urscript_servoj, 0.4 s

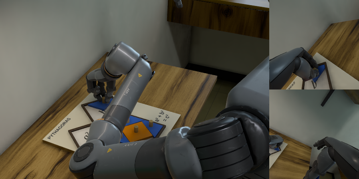R joints 71 89 -38 123 85 -85 53, 542 -247 1122, 0 0 -100, 100 0 0, 96, tips 17 -13 122, 29 106 124, 6 107 125, -18 107 121. L joints 54 25 -57 97 26 -84 66, 609 -40 842, 0 -1 -100, -100 9 0, 5, tips 16 -33 124, 24 -55 125, 6 -55 125, -13 -40 66. Torso joints 552. Camera -128 715 1582, 52 -64 -56, -78 -63 0
servoj([1.2351, 1.5576, -0.6702, 2.1433, 1.4817, -1.4853, 0.9296]) # right
rq_move(0) # right
set_thumb([0.017, -0.013, 0.122]) # right
set_index([0.029, 0.106, 0.124]) # right
set_middle([0.006, 0.107, 0.125]) # right
set_ring([-0.018, 0.107, 0.121]) # right
servoj([0.9460, 0.4371, -1.0028, 1.6992, 0.4542, -1.4694, 1.1484]) # left
rq_move(241) # left
set_thumb([0.016, -0.033, 0.124]) # left
set_index([0.024, -0.055, 0.125]) # left
set_middle([0.006, -0.055, 0.125]) # left
set_ring([-0.013, -0.040, 0.066]) # left
set_torso([0.552])

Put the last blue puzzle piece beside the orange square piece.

servoj([0.9541, 0.4385, -0.9920, 1.7105, 0.4633, -1.4873, 1.1453]) # left
rq_move(255) # left
set_thumb([0.017, -0.043, 0.121]) # left
set_index([0.024, -0.051, 0.123]) # left
set_middle([0.006, -0.053, 0.123]) # left
set_ring([-0.013, -0.041, 0.062]) # left
